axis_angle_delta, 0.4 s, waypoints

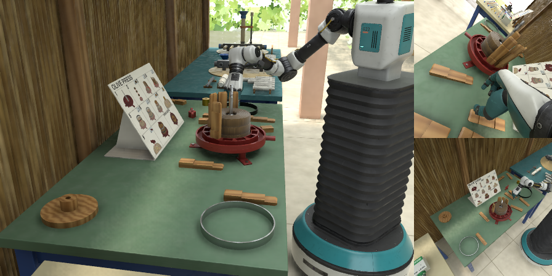R 480 -342 95, 0 0 -100, 76 65 0, 27, tips 15 18 124, 15 76 125, 7 44 74, -10 40 66, -22 39 59. Base. Camera 1559 830 560, -57 -73 -36, -79 62 0

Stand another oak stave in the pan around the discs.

position: 0.0 0.0 0.0; gripper: 2.6; thumb: 0.0 0.0 0.0; index: 0.0 0.0 0.0; middle: 0.0 -0.1 0.0; ring: 0.0 0.0 0.0; little: 0.0 0.0 0.0
base: -5.4 0.9 0.1
